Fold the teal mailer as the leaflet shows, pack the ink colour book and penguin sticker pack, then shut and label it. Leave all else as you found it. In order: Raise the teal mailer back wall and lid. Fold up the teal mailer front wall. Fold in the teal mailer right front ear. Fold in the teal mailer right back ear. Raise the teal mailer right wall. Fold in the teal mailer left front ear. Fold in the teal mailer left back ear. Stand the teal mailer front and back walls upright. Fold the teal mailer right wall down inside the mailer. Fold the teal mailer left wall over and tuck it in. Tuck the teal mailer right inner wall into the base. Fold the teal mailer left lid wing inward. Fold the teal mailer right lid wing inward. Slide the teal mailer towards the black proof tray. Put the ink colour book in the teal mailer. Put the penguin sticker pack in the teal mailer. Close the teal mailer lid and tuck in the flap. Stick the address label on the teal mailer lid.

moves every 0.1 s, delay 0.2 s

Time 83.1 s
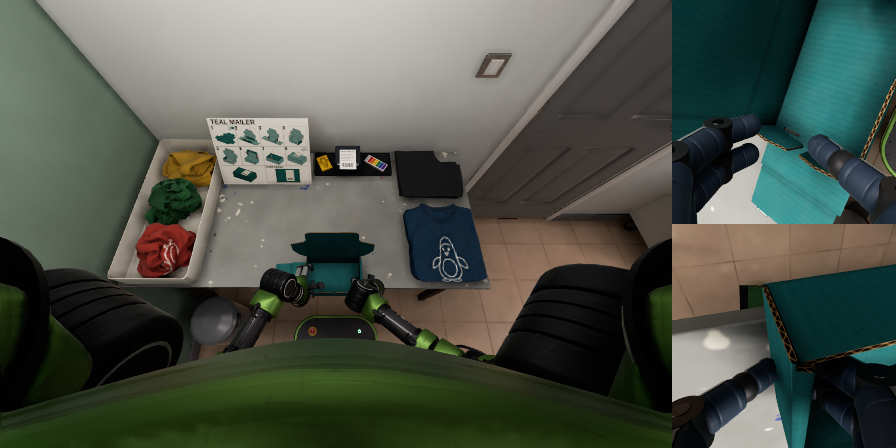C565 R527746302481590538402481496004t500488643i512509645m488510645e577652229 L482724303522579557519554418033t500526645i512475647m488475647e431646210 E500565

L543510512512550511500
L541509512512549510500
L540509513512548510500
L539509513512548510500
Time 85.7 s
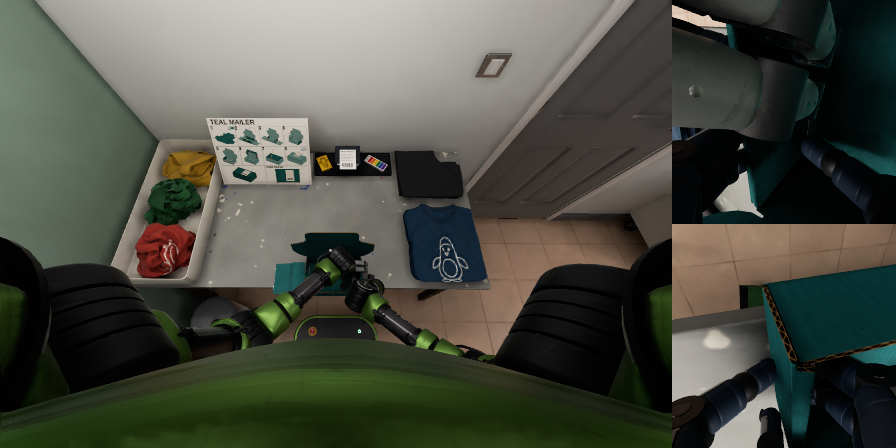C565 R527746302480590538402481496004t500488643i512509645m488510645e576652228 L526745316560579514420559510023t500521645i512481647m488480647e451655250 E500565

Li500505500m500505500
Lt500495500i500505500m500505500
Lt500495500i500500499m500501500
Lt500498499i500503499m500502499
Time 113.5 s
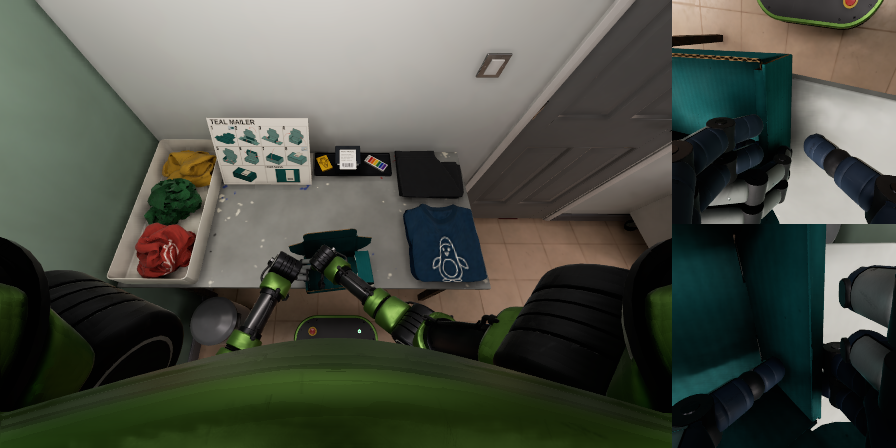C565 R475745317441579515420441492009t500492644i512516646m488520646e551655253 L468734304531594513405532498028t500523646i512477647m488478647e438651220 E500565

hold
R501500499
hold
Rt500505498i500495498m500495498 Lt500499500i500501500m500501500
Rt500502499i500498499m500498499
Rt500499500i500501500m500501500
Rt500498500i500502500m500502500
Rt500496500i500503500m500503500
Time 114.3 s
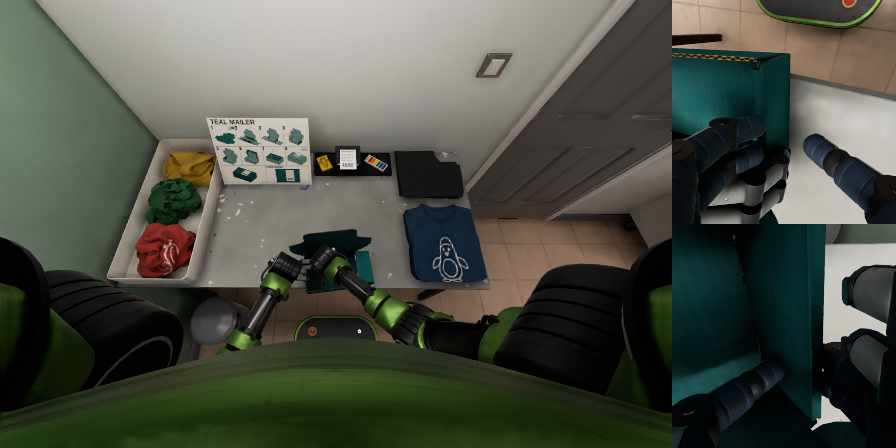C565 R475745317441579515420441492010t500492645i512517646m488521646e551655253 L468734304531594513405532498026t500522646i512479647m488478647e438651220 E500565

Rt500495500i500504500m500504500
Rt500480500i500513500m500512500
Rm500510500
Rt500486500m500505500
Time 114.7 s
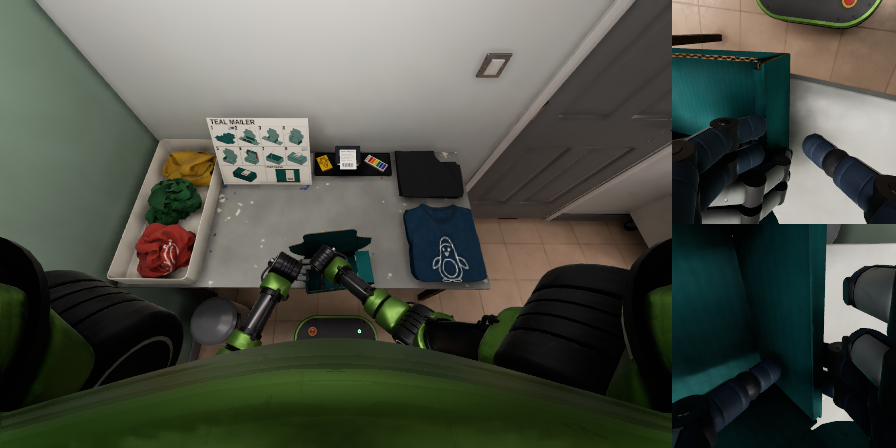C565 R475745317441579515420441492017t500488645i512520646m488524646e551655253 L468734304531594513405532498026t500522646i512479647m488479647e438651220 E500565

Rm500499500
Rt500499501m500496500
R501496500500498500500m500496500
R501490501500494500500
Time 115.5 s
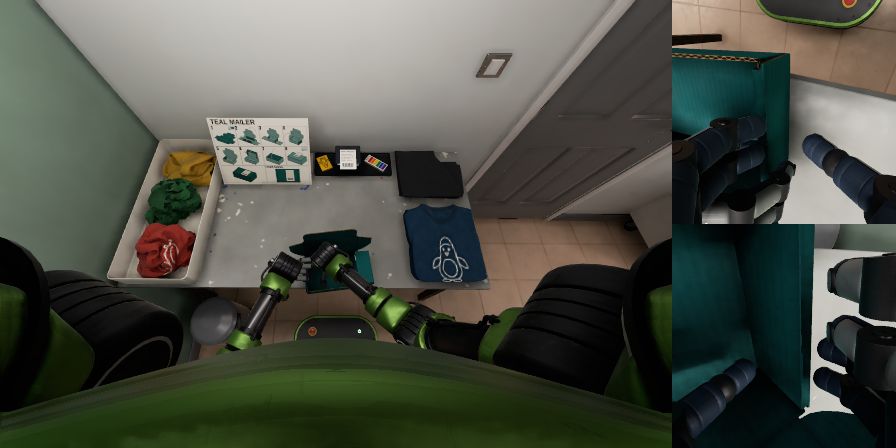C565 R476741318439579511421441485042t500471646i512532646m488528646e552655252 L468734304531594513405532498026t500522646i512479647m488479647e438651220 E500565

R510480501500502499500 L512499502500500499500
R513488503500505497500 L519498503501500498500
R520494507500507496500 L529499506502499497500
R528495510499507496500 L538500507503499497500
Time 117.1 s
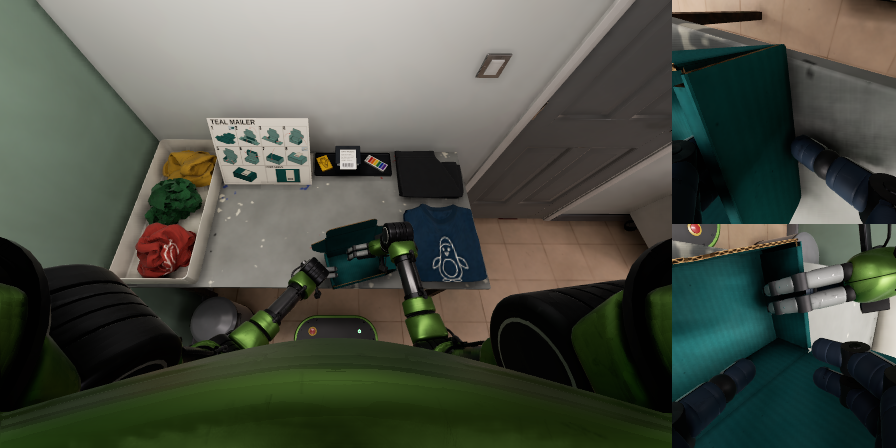C565 R524725321428569496432428487040t500471646i512528646m488528646e560655238 L496752312545586525412547498016t500512641i512479647m488479647e441655237 E500565

R545519478508500510500 L502501498t500518507
R538522478507500510500 Lt500519507
R529527480506500510500 Lt500520506
R522531482504500510500t500494501 Lt500521505
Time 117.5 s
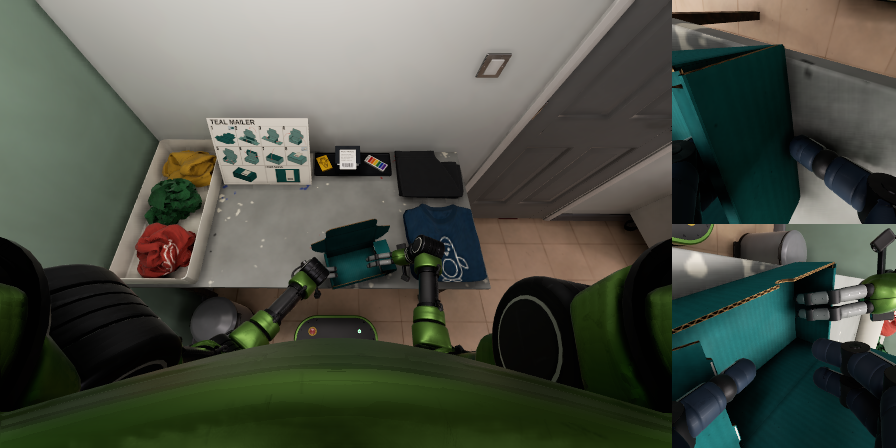C565 R540731316419559501442421480038t500473645i512528646m488528646e555654234 L495751312545586525412547498017t500513643i512479647m488479647e441655238 E500565

R511525488t500484503 Lt500521505
R502518491498499503500t500474506 Lt500522505
R496514492t500465508 Lt500523505i500503499
R495514492495499502500t500459508 Lt500524505
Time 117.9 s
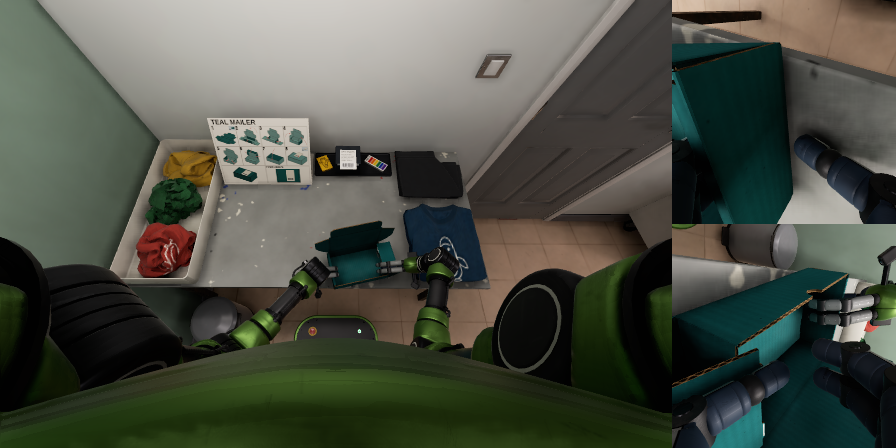C565 R548736314414551505449418474016t500496638i512528646m488528646e554655237 L497751313545586525412547498021t500516644i512477647m488479647e442655239 E500565

Rt500454508 Lt500526505i500504499
R496514492t500448507 Lt500527505
Rt500446507 Lt500528505
Rt500445507 Lt500528505
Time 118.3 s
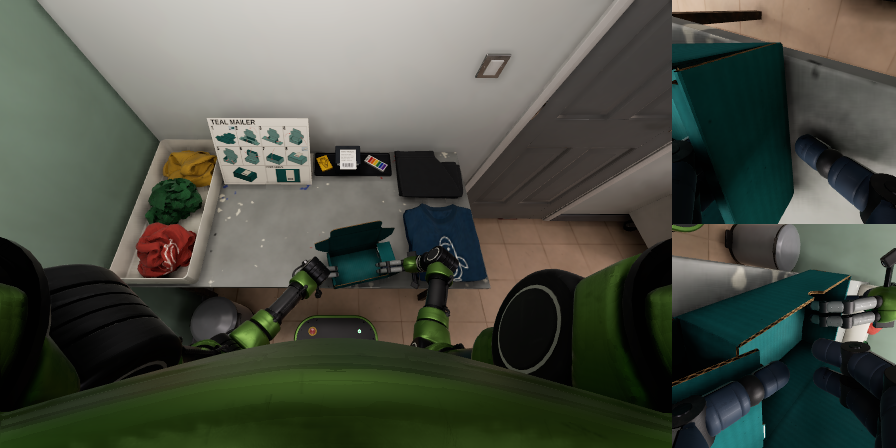C565 R548736314415553504448418474017t500495638i512528646m488528646e554655237 L497751313545586525412547498021t500517644i512478647m488479647e442655239 E500565

Rt500445506 Lt500529505
Lt500530504i500504499
Rt500446506 Lt500531504
Lt500532504
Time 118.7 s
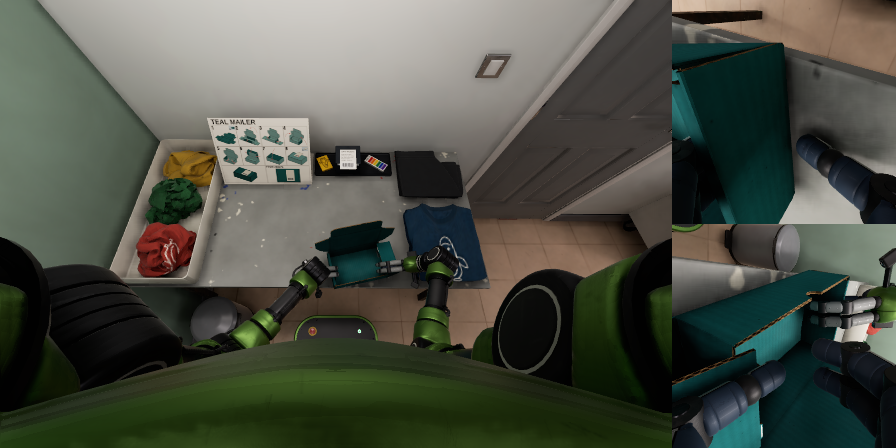C565 R548735314415552504448418474019t500492639i512528646m488528646e554655237 L497750313545586525412547498022t500518645i512478647m488479647e442655239 E500565

Lt500532504
Lt500533504
hold
Lt500534503
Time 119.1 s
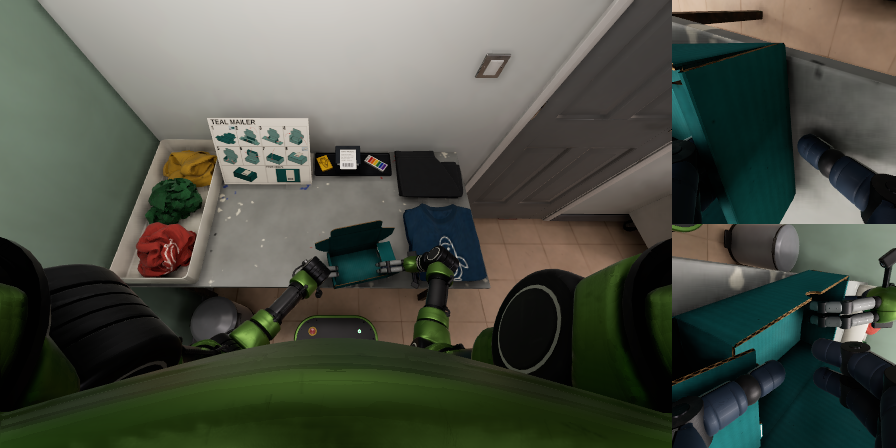C565 R548735314415552504449418474019t500492640i512528646m488528646e554655237 L497750313545586525412547498022t500519645i512479646m488479647e442655239 E500565

Lt500534503
Lt500535503
Li500502500
hold
Lt500535503i500501500
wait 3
Lt500535502i500500499
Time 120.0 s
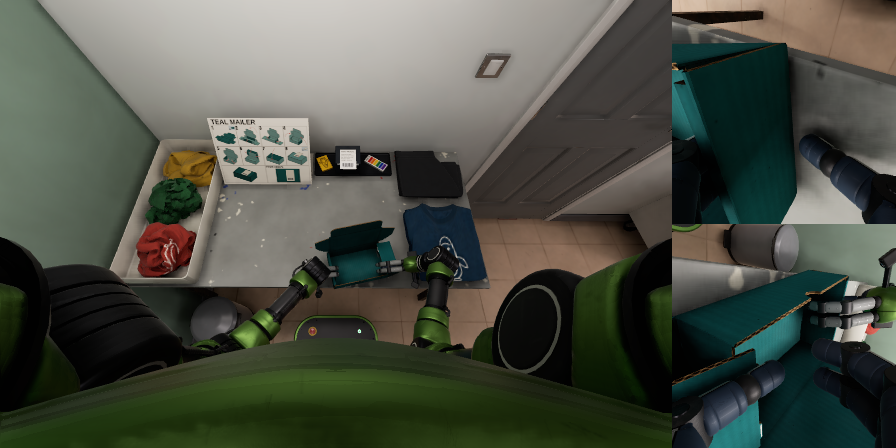C565 R548735314415552504449418474019t500492640i512528646m488528646e554655238 L497750313546585525412548498023t500520645i512480647m488479647e442655239 E500565

hold
hold
hold
hold
hold
Li500500501
hold
hold
Lt500533503
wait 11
Lt500532503
hold
hold
hold
hold
hold
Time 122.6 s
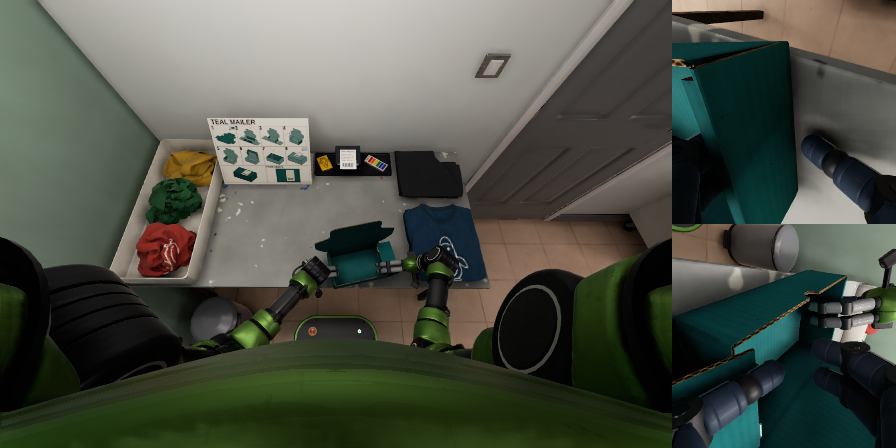C565 R548735314415552504449418474020t500491640i512528646m488528646e554655237 L497750313546585525412548498024t500521645i512479647m488479647e442655239 E500565

hold
hold
hold
hold
hold
hold
hold
hold
hold
hold
Lt500531503
hold
hold
hold
hold
hold
hold
hold
hold
hold
hold
hold
hold
hold
hold
hold
hold
hold
Lt500530504
hold
hold
hold
Lt500531503
Li500500499
hold
hold
Lt500532503
hold
hold
hold
hold
Lt500533503
hold
hold
hold
Lt500533502
hold
Lt500534502
hold
hold
hold
hold
hold
hold
hold
hold
hold
hold
hold
hold
hold
hold
hold
Lt500533503
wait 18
R497514494497500502500 L496509498499500502500
R500499498499500500500 L499502498499499504500
R502484502501500498500 L502494497498497507500
R503478503 L505490494497493514500t500531502
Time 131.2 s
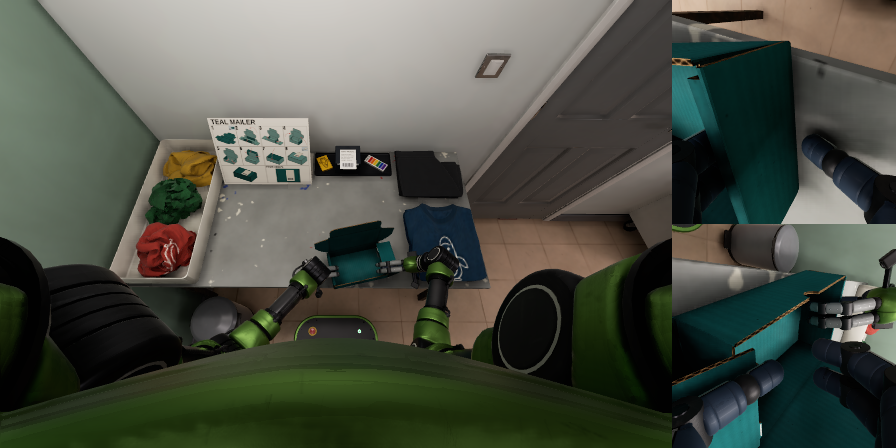C565 R547735314415552504449418474021t500490640i512528646m488528646e554655237 L497750313545586525412547498026t500522645i512479646m488479647e442655239 E500565

R504479504499500500500 L507488491496490521500t500524500
R505484502498500502500 L508488490496490524500t500512499i500502500
R509487503t500478498 L509487492497491522500t500487500
R509492503t500490498 L507491493497493517500t500474499i500503500
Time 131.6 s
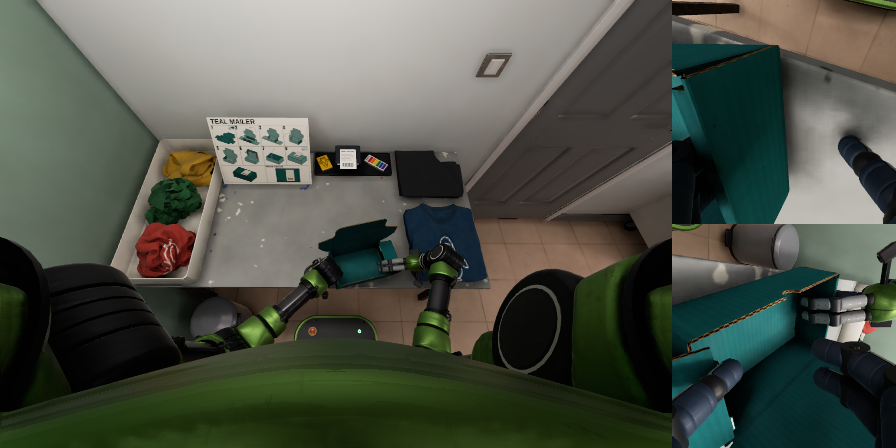C565 R548727313416554504447419474054t500457647i512528646m488528646e552654232 L498746310528593526406531489056t500551648i512477647m488478647e443655241 E500565

R506497502t500503500 L505495495497495511500t500474498
R502501500t500511501 L502499497498498505500
R499504499t500515501 L499502499499500500500t500492498
Rt500517500 L498503500500501498500i500499500
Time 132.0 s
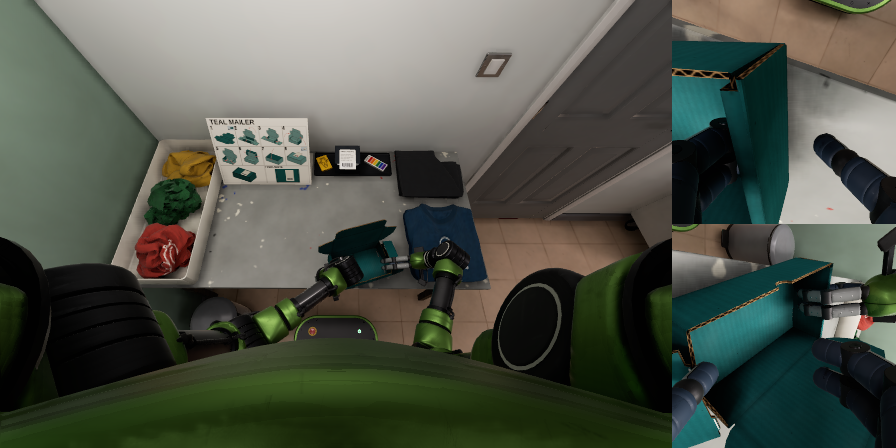C565 R550724313415552504448418475066t500445646i512528646m488528646e551654233 L499743308508597524403512481031t500527647i512479647m488479647e449655247 E500565

Rt500517499 Li500499500
R499501499t500514499
L500501499
hold
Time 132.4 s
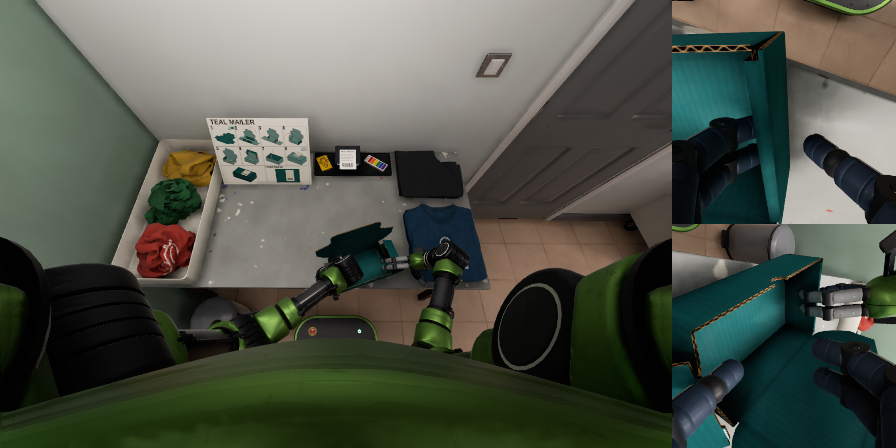C565 R550725313415552504448418475047t500464646i512528646m488528646e552654233 L500743308509597523403513481026t500523645i512479647m488479647e450655248 E500565

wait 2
L499501499
R498501499 L499502499
hold
L499501499
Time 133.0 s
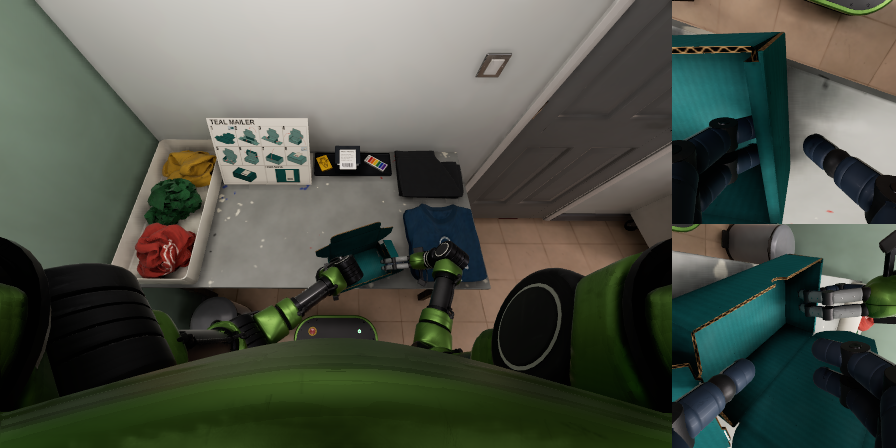C565 R550725313415552504448418475041t500470646i512528646m488528646e552654233 L500744308509597523403513481026t500523645i512479647m488479647e449655248 E500565

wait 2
R500488498 L499502499t500495500i500505500m500505500
R500477498 L499503499
R500473499 L500503499t500495500i500506500m500505500
R499478499 L499502499t500495500i500499500m500505500
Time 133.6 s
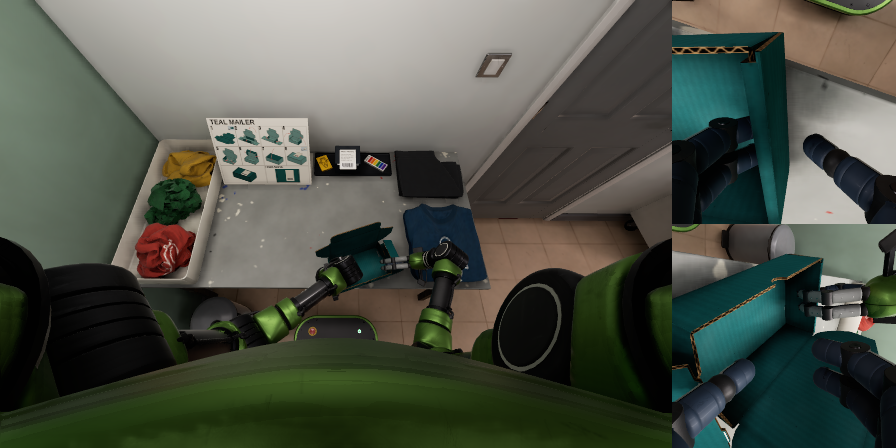C565 R550725313415552504448418475041t500470646i512528646m488528646e552654233 L499744308509597523403513481025t500522645i512479647m488479647e449655248 E500565

R499487499 L494501499500502500500t500495500m500505500
R499495499 L487501500500503500500t500495500m500505500
R499501499 L473500500500507500500t500495500m500501500
R499503499 L461500500500510500500t500495500
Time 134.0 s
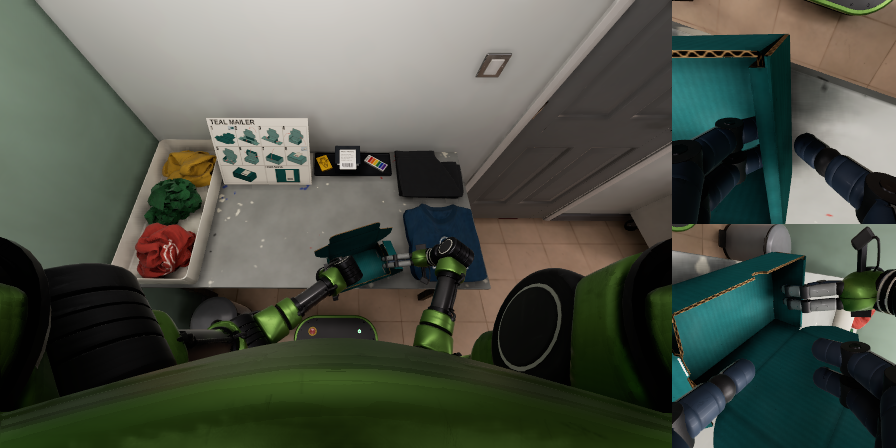C565 R550717313415553504448418475041t500470646i512528646m488528646e551654231 L499745308509597523403514481015t500516645i512482647m488485647e449655248 E500565

L454500499500512500500t500495500
L455499500500511500500t500495500
L459499500500510500500t500498499i500503499m500504499
L465500500501509501500t500494497i500507498m500509497
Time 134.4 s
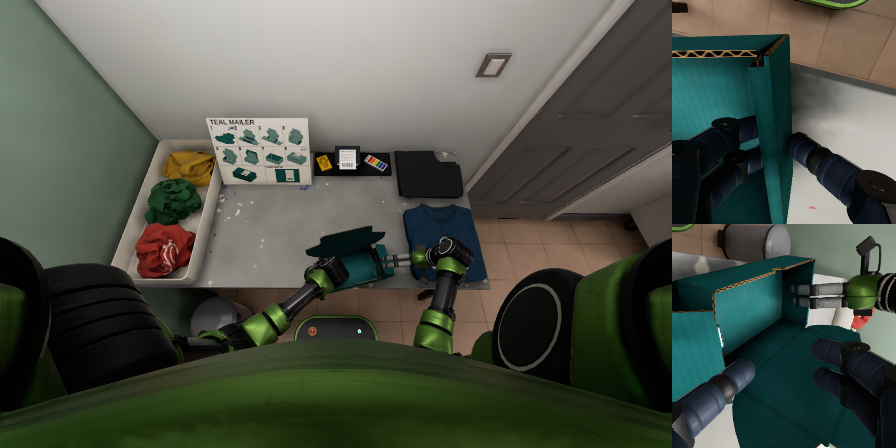C565 R550717313415552504448418475041t500470646i512528646m488528646e550654231 L490745308511597522401513490010t500511646i512480647m488486647e443655241 E500565

L478501500501506501500t500490494i500511496m500513495
L491501501t500489494
Lt500489494i500509497m500512495
Lt500489495m500511496
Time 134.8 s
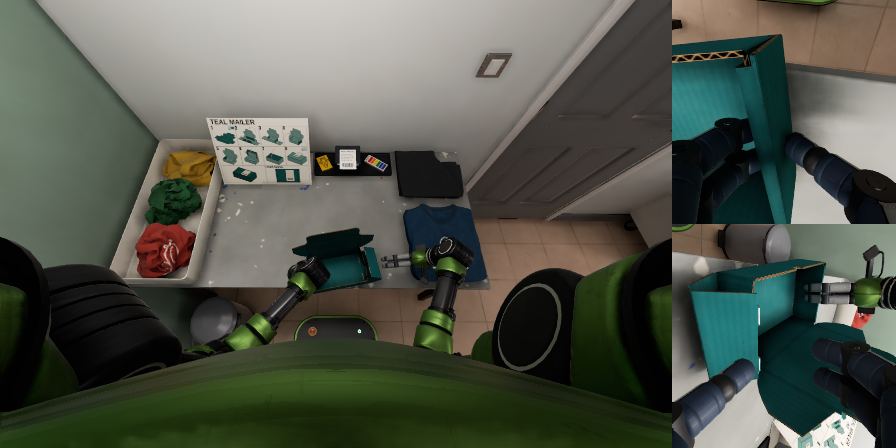C565 R550717313415552504448418475041t500470646i512528646m488528646e551654231 L476745308514597520401513502005t500508645i512483646m488487647e438654234 E500565

R500500500
Li500508498
hold
L500499499500500499500
hold
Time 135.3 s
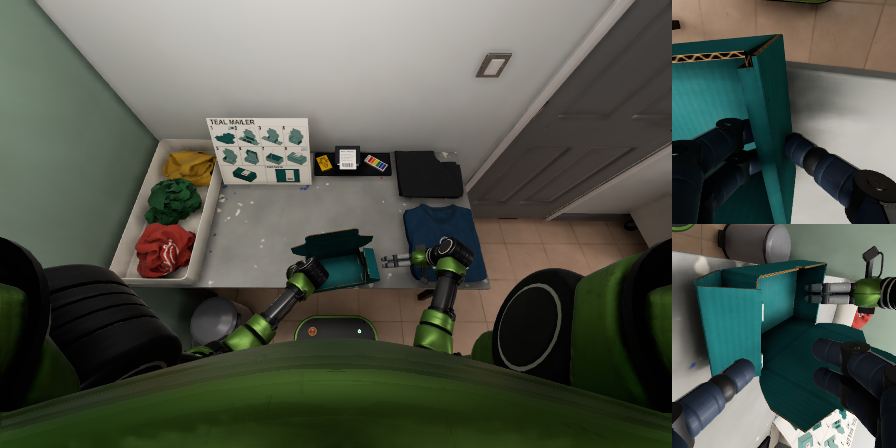C565 R550718313415552504448418475041t500470646i512528646m488528646e551654231 L476745309513597521401513503005t500508644i512484646m488488646e438654234 E500565

hold
R501499499
L500500500
hold
hold
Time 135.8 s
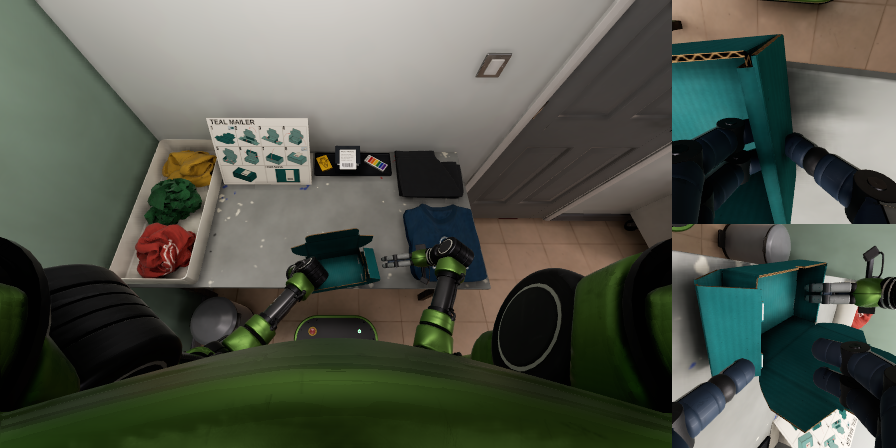C565 R550718313415552504448418475041t500470646i512528646m488528646e551654231 L476745309514597521401514503005t500508644i512484646m488488647e438654233 E500565

hold
L499500500500506500500
L498500500500511500500
L498499500500514500500
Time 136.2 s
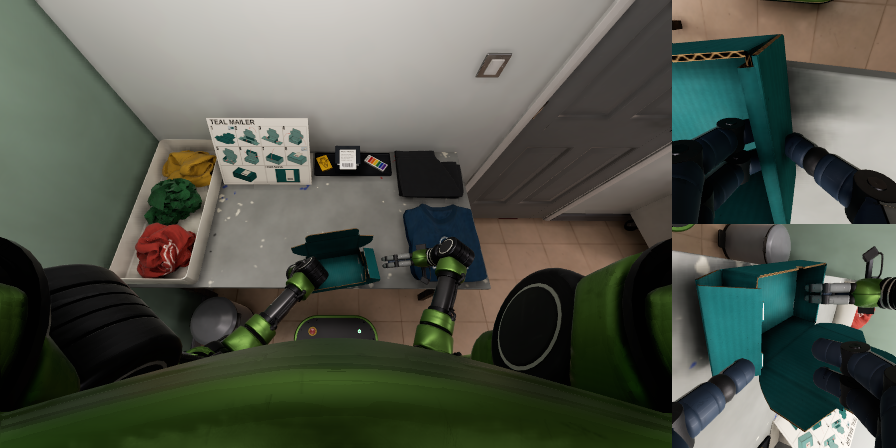C565 R550717313415552504448418475041t500470646i512528646m488528646e551654231 L476745309514597520401514503005t500508644i512484646m488488647e438654234 E500565

L498499500500513501500
hold
hold
hold
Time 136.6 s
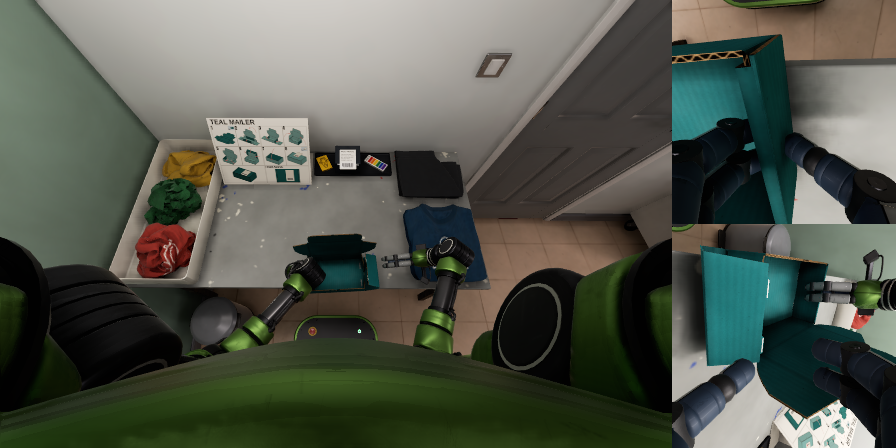C565 R550717313415552504448418475041t500470646i512528646m488528646e551654231 L475745309517597518403513518005t500508644i512483646m488488647e438654232 E500565

hold
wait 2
L501499500
hold
hold
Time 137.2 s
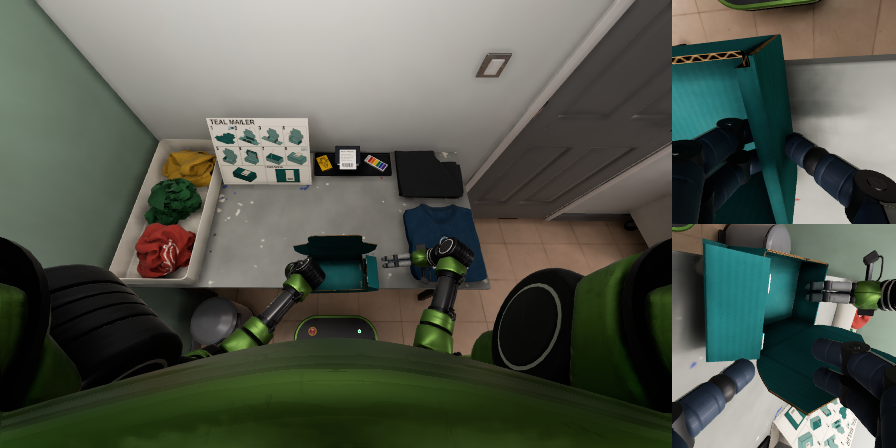C565 R550717313415552504448418475041t500470646i512528646m488528646e551654231 L475745309517597518403513519005t500508645i512483646m488488647e437654232 E500565

L500499499
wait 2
Lt500492497i500506498m500508497
Lt500497499i500502499m500503499
Lt500501500i500499500m500499500
Lt500502500i500498500m500498500
Lt500503500i500497500m500497500
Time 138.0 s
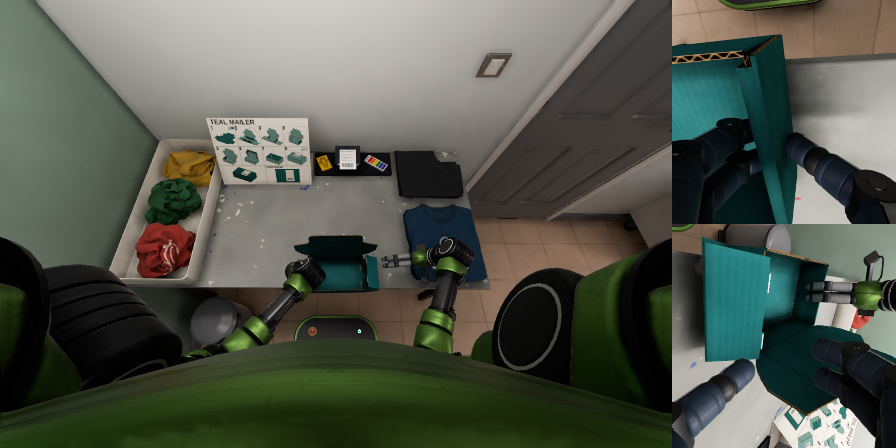C565 R550717313415552504448418475041t500470646i512528646m488528646e551654231 L476745310517597518403513519006t500509645i512483646m488488647e437654232 E500565

Lt500504500i500496500m500496500
Lt500511500i500493500m500493500
Li500496500
Li500499500
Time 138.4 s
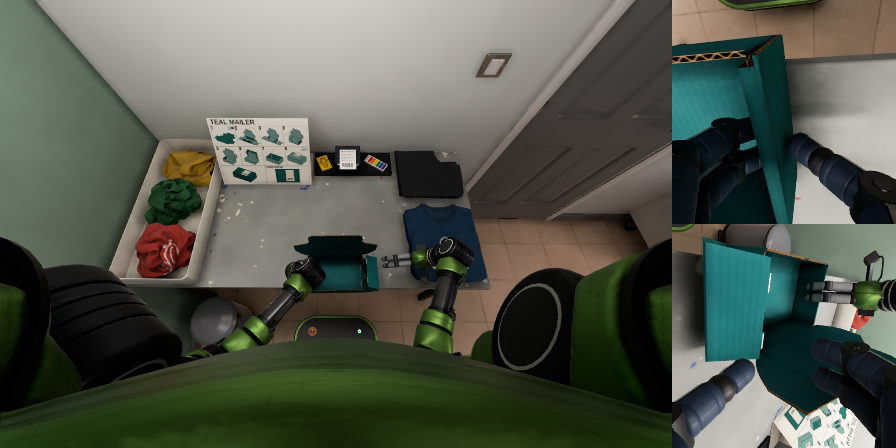C565 R550717313415552504448418475041t500470646i512528646m488528646e551654231 L476745310517597518403513519013t500512645i512480646m488484647e437654232 E500565

Li500503500
hold
Li500502500
L499498499t500501500
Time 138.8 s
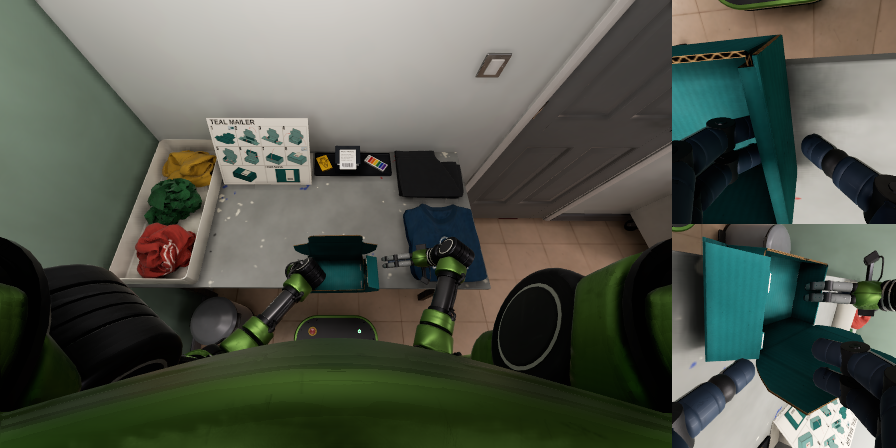C565 R550717313415552504448418475041t500470646i512528646m488528646e551654231 L476745310517597518403513519026t500521645i512477646m488479647e437654232 E500565

L499494498
L498488497
L496476495
L494465493500500499500
L494461492
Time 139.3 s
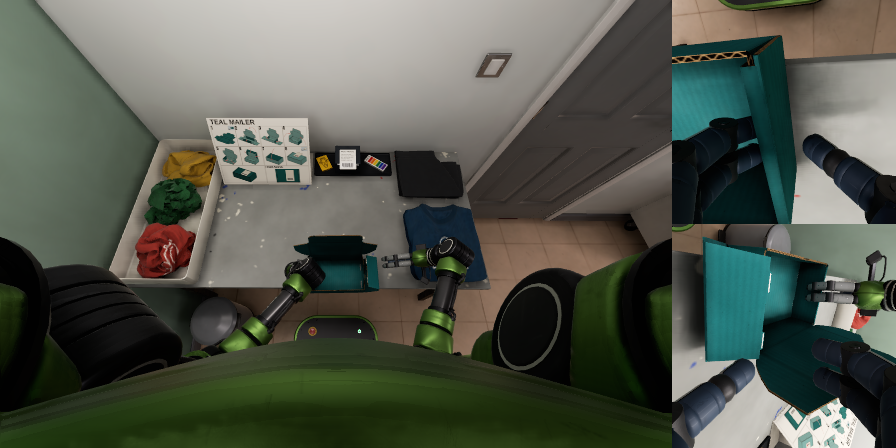C565 R550717313415552504448418475041t500470646i512528646m488528646e551654231 L475743309516597518403513519026t500522645i512479646m488479647e437653231 E500565

L497465493500499499500
L505479497500499498500
L514492500500498496500
L528503503499497492500
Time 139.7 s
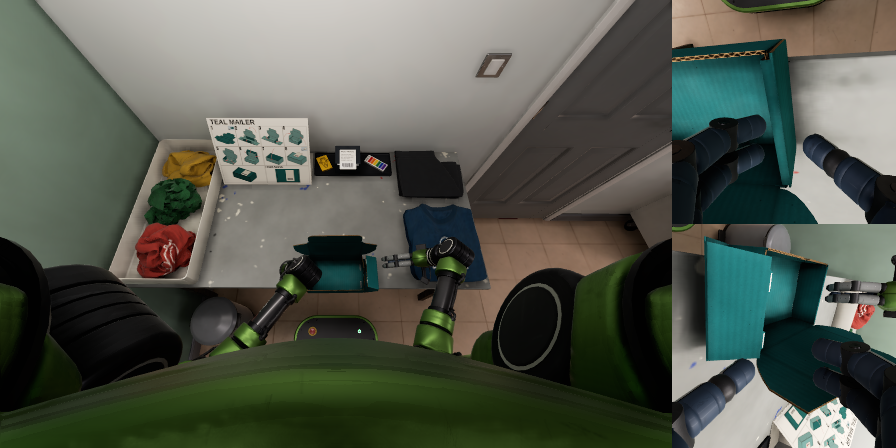C565 R550717313415552504448418474041t500470646i512528646m488528646e551654232 L474731307517597518403514519026t500522645i512479647m488479647e433652226 E500565

R500501500 L540509503499496488500
R500504499 L549515504498495485500
R500511497499500501500 L550521502498494483500
R500524493497501503500 L542527502498494482500
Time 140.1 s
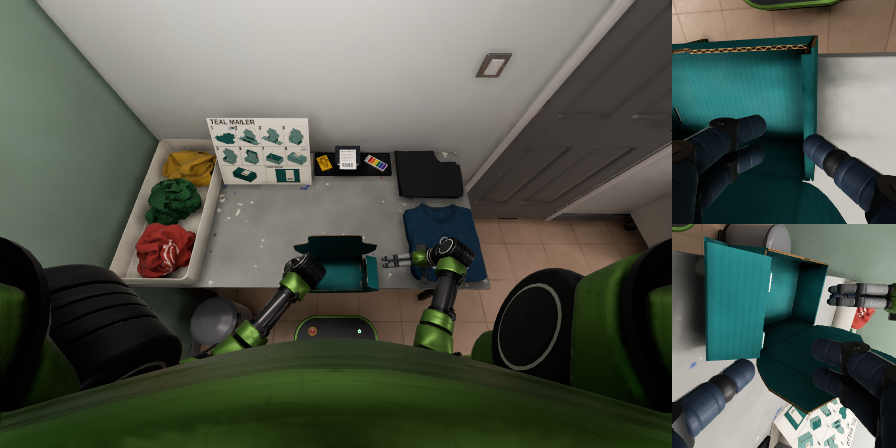C565 R550717313415552504448418475041t500470646i512528646m488528646e551654232 L482730308524595518404522516026t500522645i512479647m488479647e434653229 E500565

R501538488496501504500 L531532501498494482500
R500549482496503504500 L517534500498495485500
R500553478497505503500 L507532500499496488500
R499548476499507502500 L499528499
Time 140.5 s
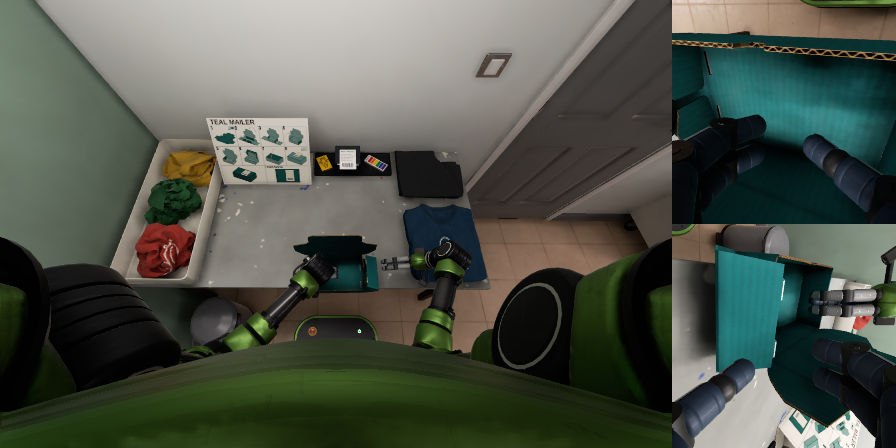C565 R550724311414550503451416477041t500470646i512528646m488528646e551654233 L497739308541589518409540509026t500522645i512479647m488479647e438654234 E500565

R499539478501507500500 L495524499501500497500
R499521486502505499500 L495514499501501501500
R500506495 L497506499
L499503498500501502500t500505502
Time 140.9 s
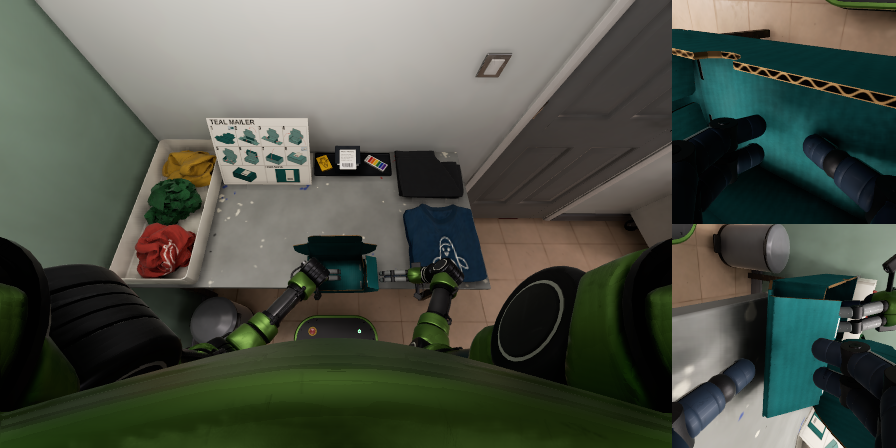C565 R550741304412547508452414482041t500470646i512528646m488528646e551654235 L499749309550585519414550505025t500521645i512479647m488479647e440654236 E500565

R500497501 Lt500507503
Lt500508503
Lt500509504
Lt500510504
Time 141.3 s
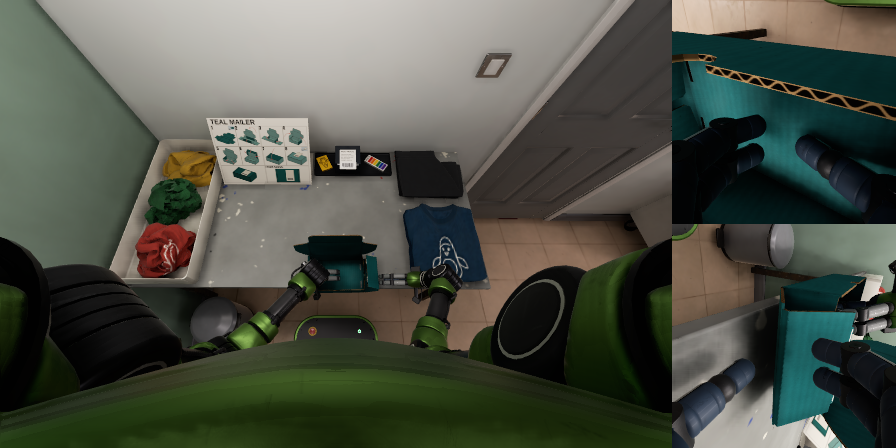C565 R550743304413548510451415482041t500470646i512528646m488528646e550654234 L498750309549585519413548507021t500517643i512479647m488479647e440654236 E500565

R497500499 Lt500511504
R484506501 L500505499t500512504
R470511502500499501500 L499507499t500513504
R466507502500499500500 Lt500514504
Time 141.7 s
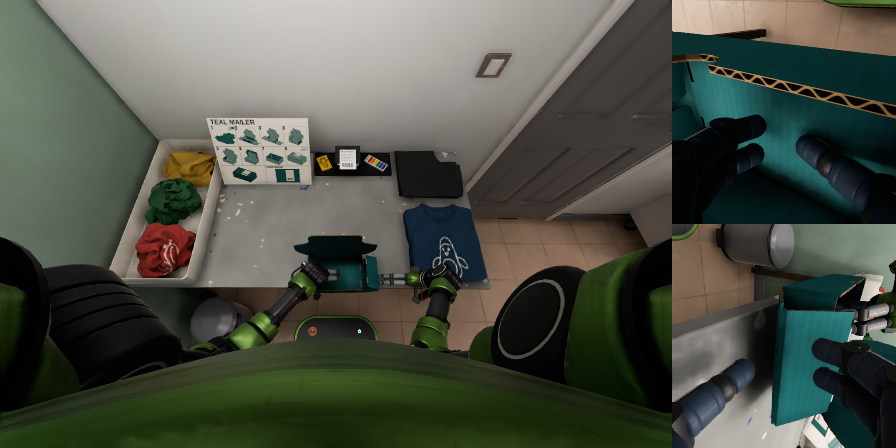C565 R550742304413548510451415482041t500470646i512528646m488528646e550654234 L498750309549585519413548507021t500517644i512479647m488479647e440654236 E500565

R472498501500500498500 L500506499t500516504
R479486501500502493500 Lt500517504
R482480500500503487500 Lt500519504
R479477500502505481500 Lt500519504
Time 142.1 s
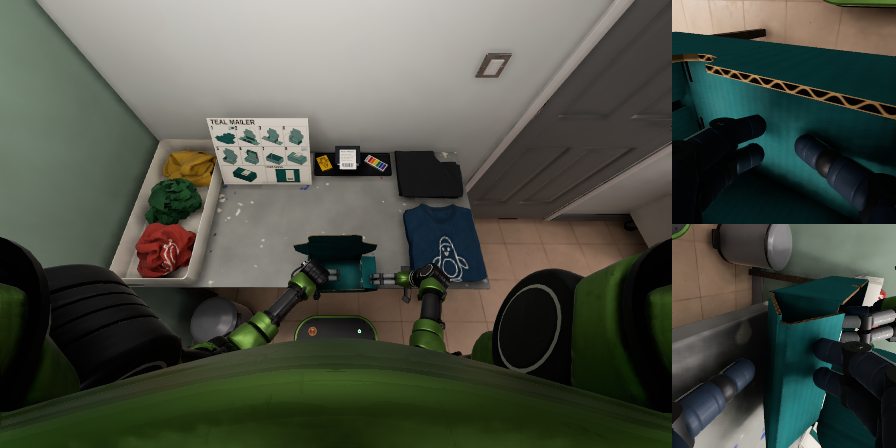C565 R540744304413548509451415482041t500470646i512529646m488528646e551654231 L498750309549585519413548507020t500516644i512479647m488479647e440654237 E500565

R476480502504506477500 Lt500520504
R474488503504507475500t500501500 Lt500521504
R476495505504507475500 Lt500522504
R479500505503507476500 Lt500522504
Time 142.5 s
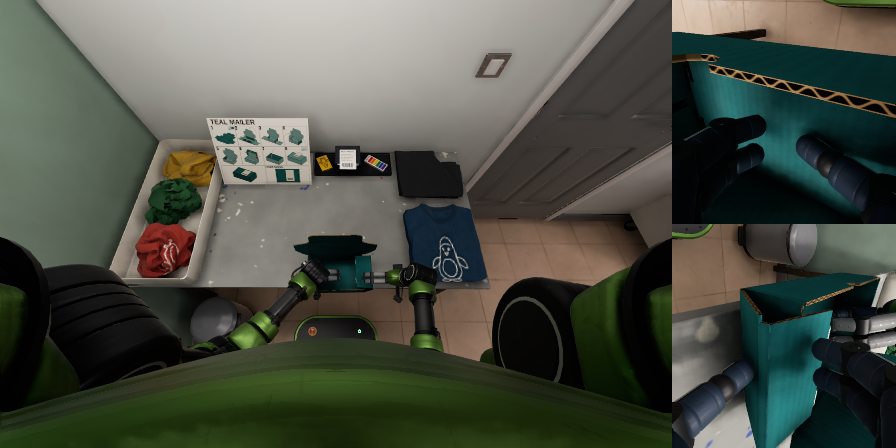C565 R534738304425564513434426483041t500470646i512528646m488528646e554651218 L498750310549585519413548507021t500517644i512479647m488479647e440654237 E500565

R482501505502506477500 Lt500523504
R486499506501506477500 L498507499
R491498506500506477500 Lt500524504
R495500505500506479500
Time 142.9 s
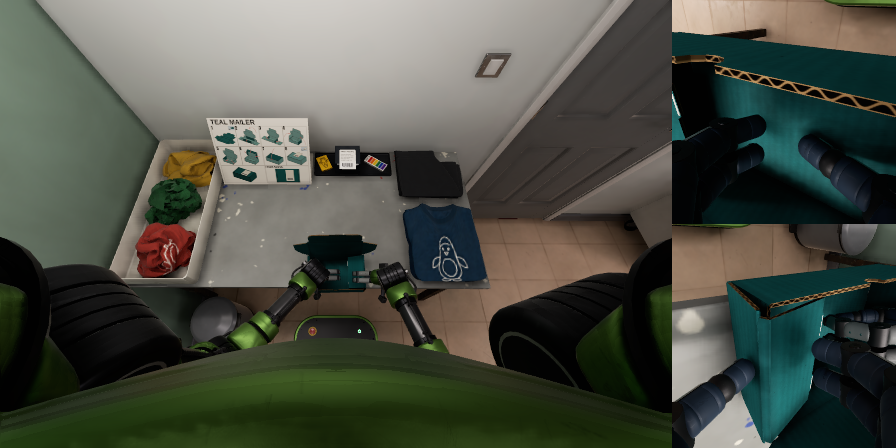C565 R527738306448583521415449487041t500470646i512528646m488528646e568650217 L498749310549585519413548507023t500519644i512479647m488479647e440654237 E500565

R498505502501505482500t500502499 Lt500525504
R499510499500503490500
R500512497499501497500 Lt500526504
R500510497t500501500 Lt500527504
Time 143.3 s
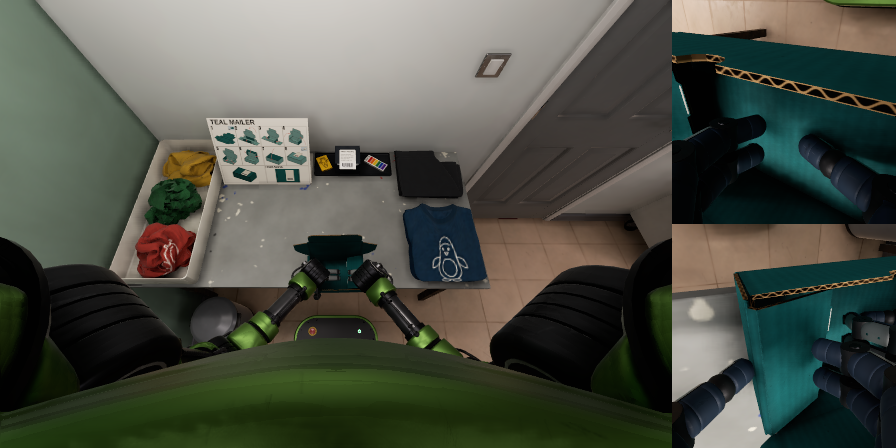C565 R525738307472593524404473493041t500470646i512528646m488528646e572652227 L498749310549585519413548507023t500519644i512479647m488479647e440654237 E500565

R500506498
Lt500528504
hold
Lt500528504
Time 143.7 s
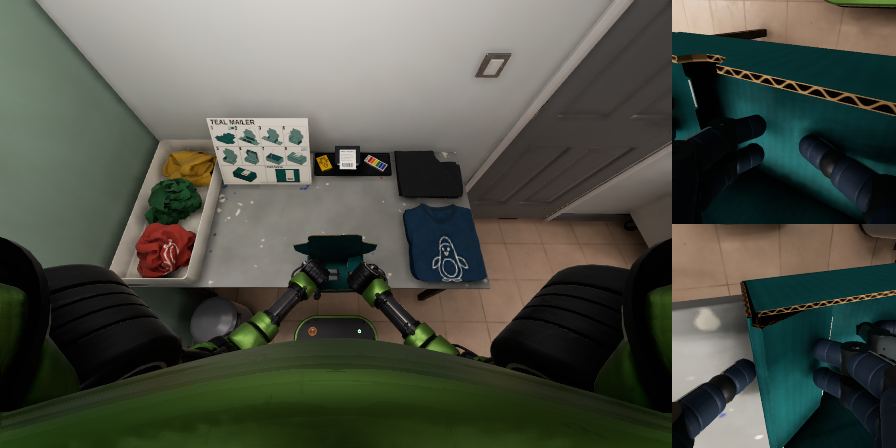C565 R526741306474594524403475494040t500471645i512528646m488528646e571653229 L498749310549585519413548507023t500520644i512479647m488479647e440654237 E500565

Ri500500501
hold
R499501501t500500501 Lt500529504
R499501502
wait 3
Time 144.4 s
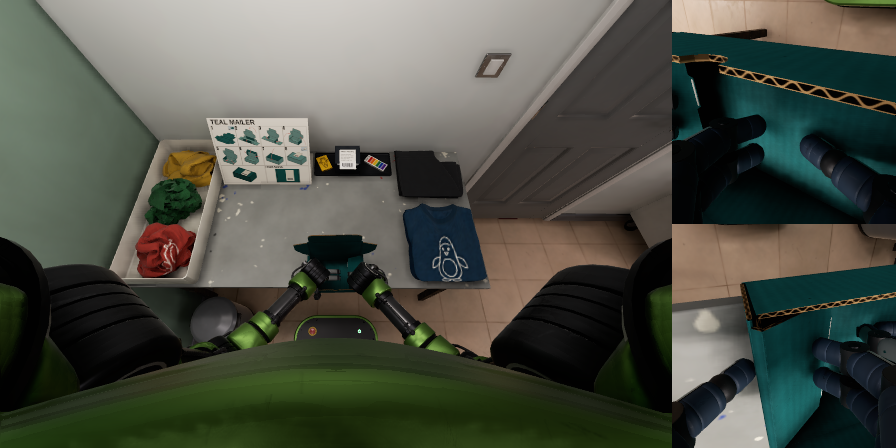C565 R525742306474594524403475494040t500471646i512528647m488528646e571653229 L498749310549585519413548507024t500520645i512479647m488479647e440654237 E500565

R502508501505501495500t500502499i500499499m500496500 Lt500529504
R504514500509502490500m500495500
R505517499511503488500 Lt500530504
R503514499509503490500m500495500 Lt500530503
R502509499507503492500m500495500
